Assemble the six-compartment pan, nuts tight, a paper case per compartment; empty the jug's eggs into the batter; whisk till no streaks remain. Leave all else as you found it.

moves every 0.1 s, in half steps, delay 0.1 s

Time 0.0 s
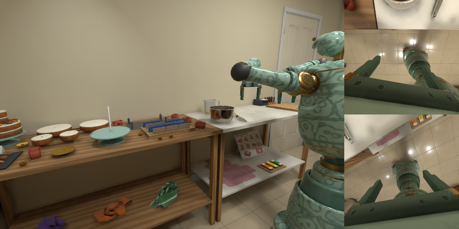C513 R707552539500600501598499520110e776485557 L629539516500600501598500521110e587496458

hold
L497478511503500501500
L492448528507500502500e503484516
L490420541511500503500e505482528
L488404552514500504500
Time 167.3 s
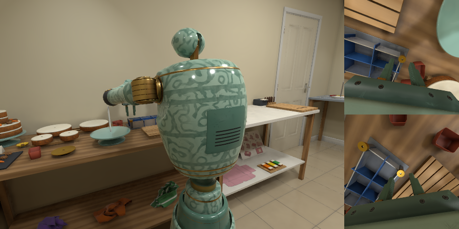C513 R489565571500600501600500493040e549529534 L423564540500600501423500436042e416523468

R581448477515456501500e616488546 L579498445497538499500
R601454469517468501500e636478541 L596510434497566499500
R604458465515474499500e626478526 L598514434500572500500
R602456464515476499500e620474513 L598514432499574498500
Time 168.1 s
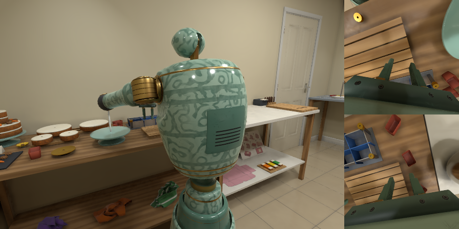C513 R530545557492596525591497541040e600520541 L463569512499600501403499524042e413531462

R602456464515476499500 L599514431499576498500
R600456465515476501500e601488456 L600514433499574498500
R597458468513476502500e598492446 L598514434497574499500
R580466474511482501500e582492450 L591516436497570499500
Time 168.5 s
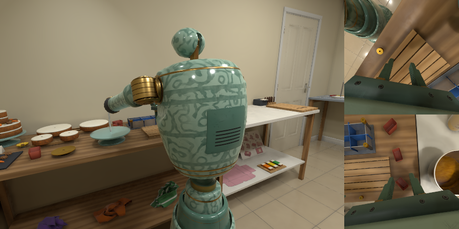C513 R551536550485593534581492557040e624518531 L484572498500600500431499572042e421536468

R559474481508488499500 L582522443499562498500
R530486490504494499500 L553536463499540498500
R509496497500498500500 L524546484500518500500
R499500498 L508534493
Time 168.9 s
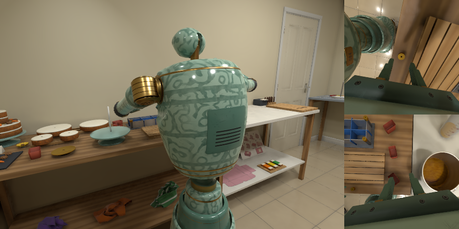C513 R559532547483591537577489562040e632517525 L497580489499600500457500590042e429545472

hold
L499500498
hold
L500500500
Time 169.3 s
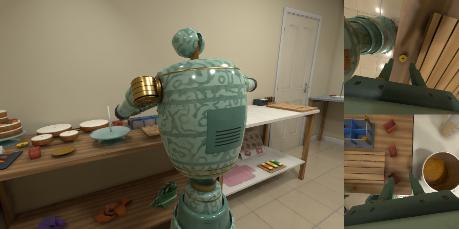C513 R559532547483591537578490562040e632516525 L497582489500600500457500591042e430546471

hold
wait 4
L498500501
hold
hold
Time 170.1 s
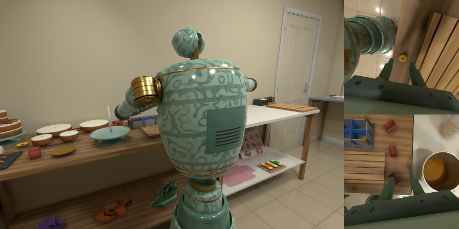C513 R559532547483591537578490562040e632516526 L497582489500600500457500591042e430547471

hold
L496526501e501536478
L492550503499502498500
L494554502
L498542501
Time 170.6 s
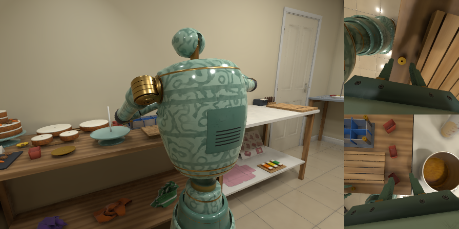C513 R559532547483591537578490562040e632516525 L496589490500600500458500591042e431556465

L499524498
hold
hold
L500498500500500500460
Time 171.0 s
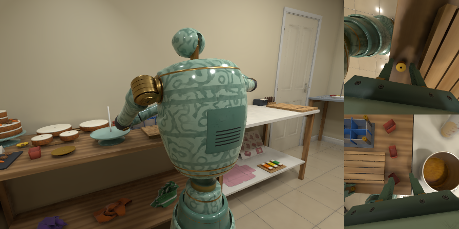C513 R559532547483591537578490562040e632516525 L495593490500600500458500591042e431559463

L500498500500500500460
L500498500500500500475
hold
hold
hold
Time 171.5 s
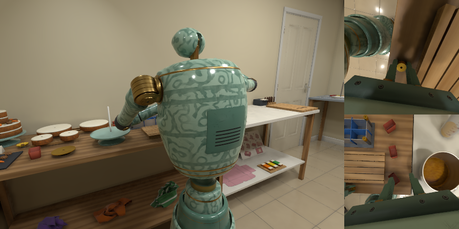C513 R559532547483591537578490562040e632516525 L495593490500600500458500591023e431559463

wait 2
L502470499
L500440500
L500420500
L499412498
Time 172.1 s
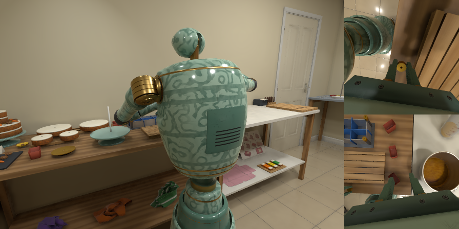C513 R559532547483591537578490562040e632516525 L496582490500600500458500591023e429548469

L499424498e494430532
L500444500
L500468500
hold
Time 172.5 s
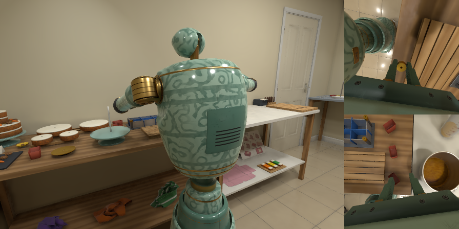C513 R559532547483591537578490562040e632516525 L495570490500600500458500591023e428536474

hold
hold
B500500497
B500500490
B500500479
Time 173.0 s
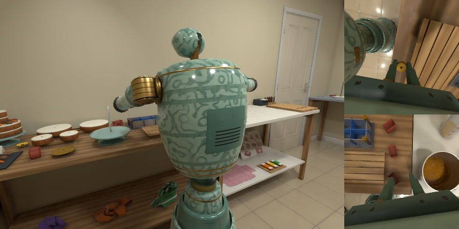C513 R561532547483591537578490561040e633516524 L496569490501600500459500591023e428536476

B500500467
B500500456
B500500448
B500500440
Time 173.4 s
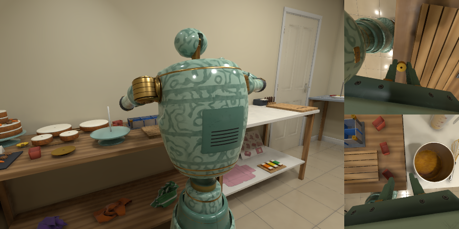C513 R576532543488591539586490551040e645516511 L505570495500600500471500596023e436536489

B500499433
B499499428
B499500424
B500500423
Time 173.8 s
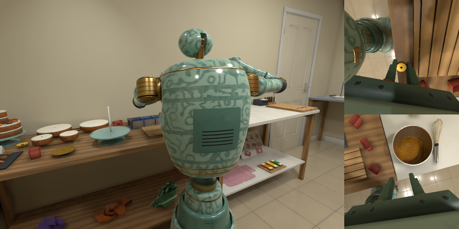C513 R602532531497591540595490531040e662516485 L522570499500600500493500600023e453536509

B500500423
B500500425
B500499428
B500499433
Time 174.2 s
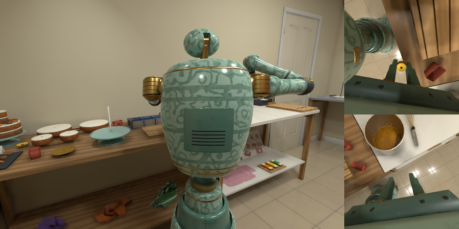C513 R625532513506591540599490508040e673516454 L540569501500600500516500599023e475536525

B499500440
B499500448
B500500457
B500500467
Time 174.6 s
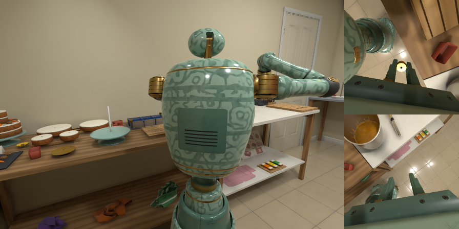C513 R639532496513591539599490492040e677516431 L553569498500600500532500595023e493536534

B500500478
B500500490
hold
hold
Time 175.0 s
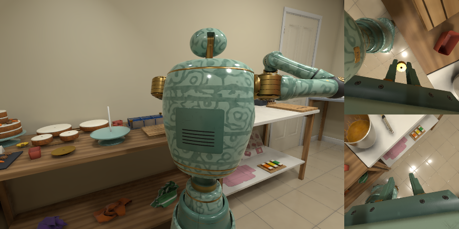C513 R642532492514591538599490488040e677516425 L556569498500600500536500593023e498536535

hold
hold
L484498508500478500500
L463498516500452500500
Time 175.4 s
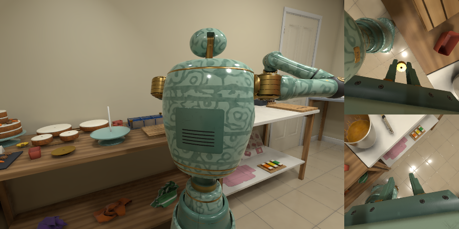C513 R642532492514591538599490488040e677516425 L555569498500600500529500596023e496535536

L445496525500428500500
L432496531501410502500e415468509
L423494536499396503500e401466501
L420494539499390503500
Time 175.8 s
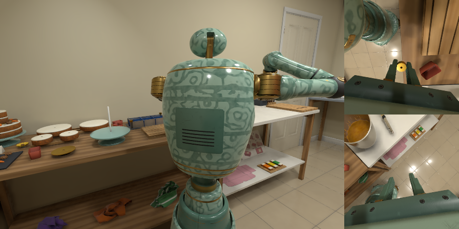C513 R642532492514591538599490488040e677516425 L541569505501600499464501593023e477529537

L418496540501388502500
L416496538501386502500
L418494538501388502500
L418494538499388503500
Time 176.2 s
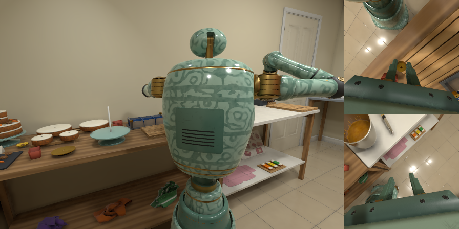C513 R642532492514591538599490488040e677516425 L523568514501600500406501534023e452520531

L418494540499388504500
L418494540501388504500
L418496540501388502500
L416496540501386502500
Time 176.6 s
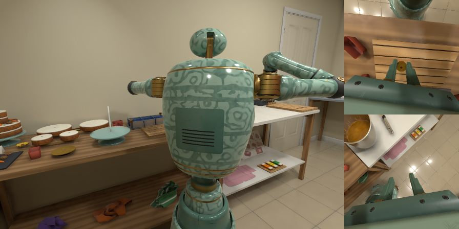C513 R642532492514591538599490488040e677516425 L505567523501600500413501450023e432515518

L418494538501388502500
L418494540501386502500
L418496540499386503500
L418496540499388503500
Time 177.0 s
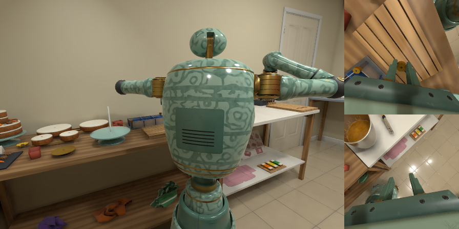C513 R642532492514591538599490488040e677516425 L486566531501600499482500402023e419513503

L418494540501388504500
L418494540501386504500
L418494540501386502500
L418496540501388502500
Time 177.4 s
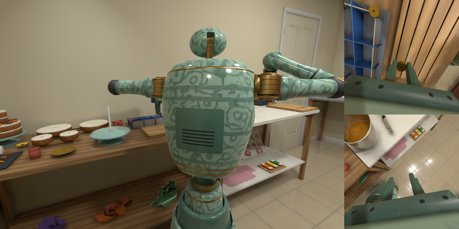C513 R642532492514591538599490488040e677516425 L468565540501600499563499423023e414512492

L418494540501388502500
L418494540501388502500
L418494540501388504500
L418496540501386504500
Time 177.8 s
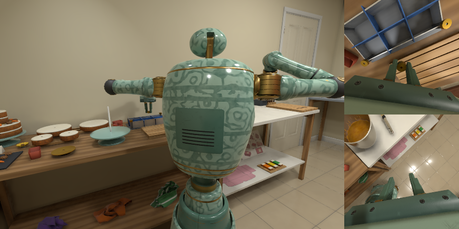C513 R642532492514591538599490488040e677516425 L450564549501600499600499498023e412511487

L418496540501388502500e497502497
L416494540501386502500e499504503
L418494540501386504500e503504509
L420494539501388504500
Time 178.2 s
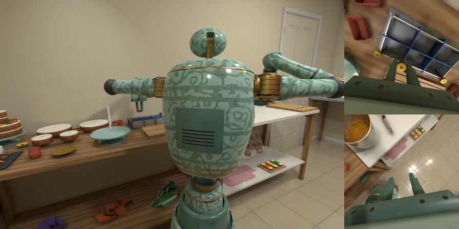C513 R642532492514591538599490488040e677516425 L432563558501600499566500575023e412512488

L418496540501388504500
L421496541503390503500
L426496537503398503500
L437498531501412502500
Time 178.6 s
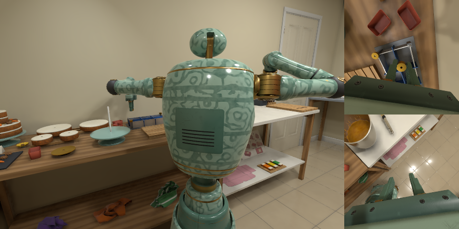C513 R642532492514591538599490488040e677516425 L414562566500600500489501599023e415512494

L457514523501438502500
L477530514501464502500
L490522508503484501500
L499506503
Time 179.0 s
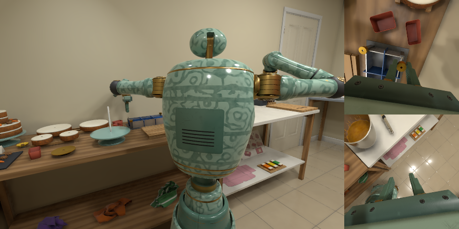C513 R642532492514591538599490488040e677516425 L407567570500600500457500590023e417513498

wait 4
L502498499
hold
L502498499
hold
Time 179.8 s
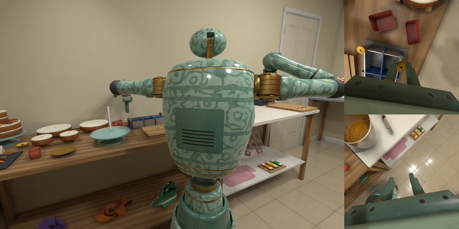C513 R642532492514591538599490488040e677516425 L408567570500600500458500591023e416513497

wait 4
L500520500
L501540502
L501540502
L500528500
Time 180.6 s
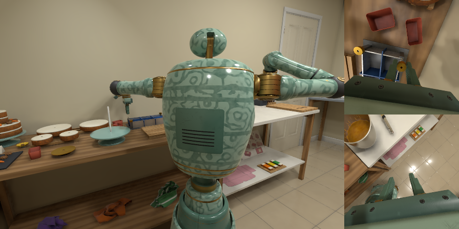C513 R642532492514591538599490488040e677516425 L408572570500600500458500591023e417514498

L499520498
L499514498
L500508500
hold
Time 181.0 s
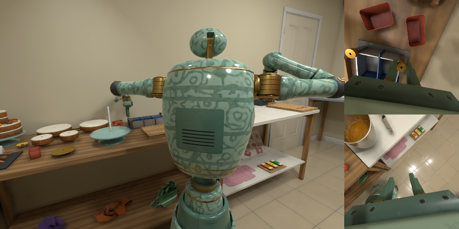C513 R642532492514591538599490488040e677516425 L408576570500600500458500591023e417515498

L500502500498500501500
hold
hold
L499502498
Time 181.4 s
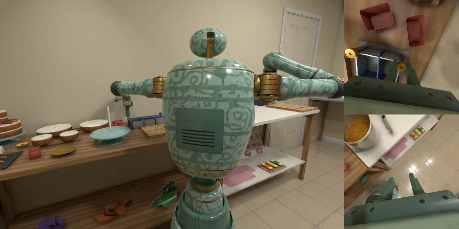C513 R642532492514591538599490488040e677516425 L408576570500600500458500591023e417515498

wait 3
L501502497
hold
L502502499
hold
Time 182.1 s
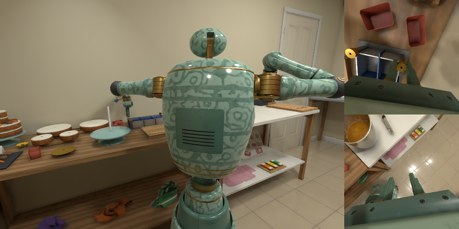C513 R642532492514591538599490488040e677516425 L408576570500600500458500591023e417515498

L503502501
L501502502
hold
L498502501
hold
L496502499
hold
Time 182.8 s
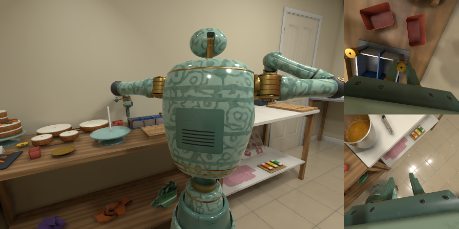C513 R642532492514591538599490488040e677516425 L408576570500600500458500591023e417515499

L497502497
L499504498
L501506497
hold
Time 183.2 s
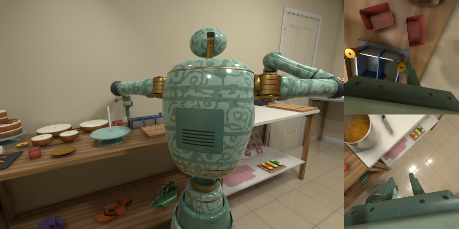C513 R642532492514591538599490488040e677516425 L408576570500600500458500591023e417515498

hold
L497504497
L497502497
L496502495
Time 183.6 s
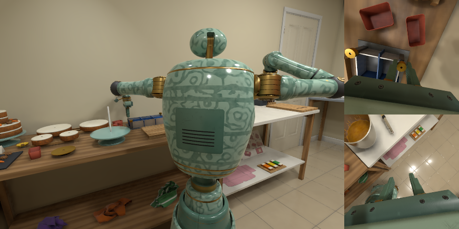C513 R642532492514591538599490488040e677516425 L408576570500600500458500591023e417515498

L498502494
hold
L503500497
hold
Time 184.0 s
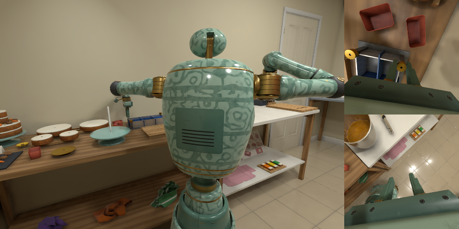C513 R642532493514591538599490488040e677516425 L407577570500600500458500591023e417515498

L506498498
hold
L508498499
L507498502
hold
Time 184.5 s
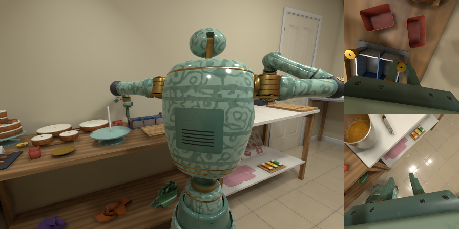C513 R641532492514591538599489488040e677516425 L408577570499600500457500590023e417515498

L507498502
L506498504
L504498505
hold
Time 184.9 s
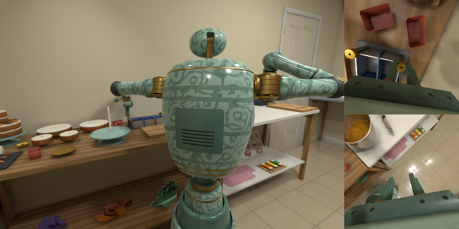C513 R641532492514591538599490488040e677516425 L408577570499600499458501591023e417515499

L501498504
hold
L499498504
L499498503
hold
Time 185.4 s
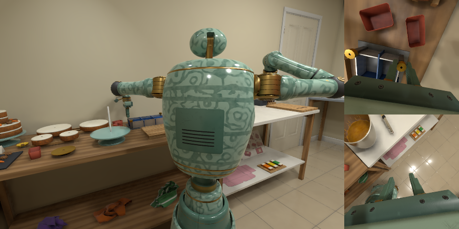C513 R642532492514591538599490488040e677516425 L407577570500600499458501591023e417515499

L498498501
L499498498
hold
L502500499
L504502501
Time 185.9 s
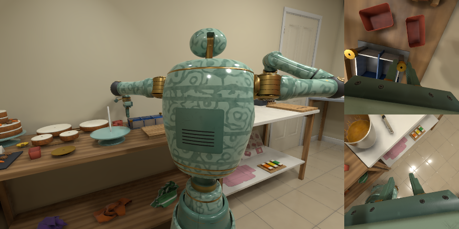C513 R642532492514591538599490488040e677516425 L407577570500600500458500591023e417515498

hold
hold
L502504499
L500506500
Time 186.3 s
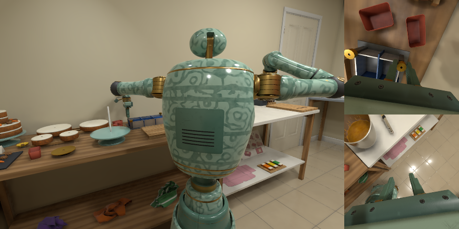C513 R641532492514591538599490488040e677516425 L408577570500600500458500591023e417515498

L500506500
L500506500500508500500
L502504499500546500500
L501504502499588498500
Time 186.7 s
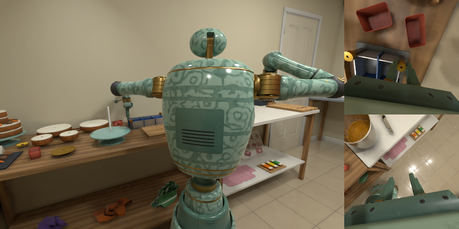C513 R642532492514591538599490488040e677516425 L407578570499600500472500596022e417515499

L503504501499608498500
L503504501499612498500
L503504501499612496500
L503504501499612496500
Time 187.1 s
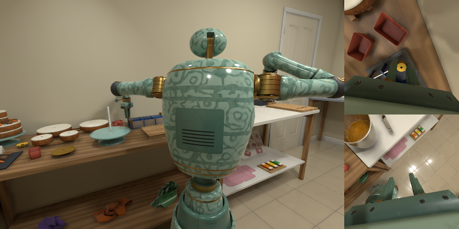C513 R642532492514591538599490488040e677516425 L407578570500600500551500586022e417515499

L503502501497612499500
L502502499497612499500
L502502499499612498500
L502502499499612498500
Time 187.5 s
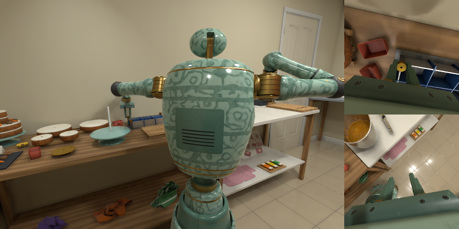C513 R642532492514591538599490488040e677516425 L408578571500600500598500520022e417516499

L504502499497614499500
L504502499497614499500
L504502499497612499500
L501502497497610499500
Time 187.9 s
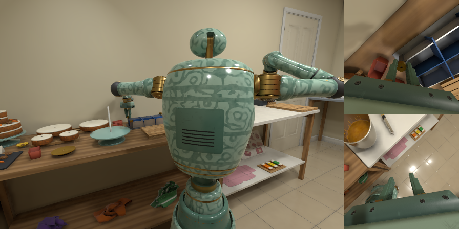C513 R642532492514591538599490488040e677516425 L408578570500600500579501439022e417516499

L501502497497612499500
L501502497497612499500
L501502497497612499500
L501502497497612499500
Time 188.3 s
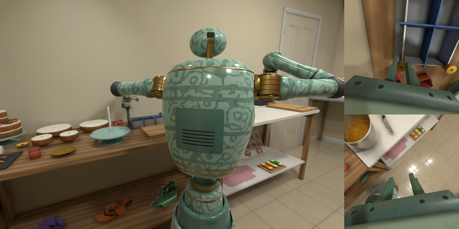C513 R642532492514591538599490488040e677516425 L408578570499600501497501400022e417516498

L501502497497612499500
L499502498497612499500
L499502498497610499500
L499502498497602499500
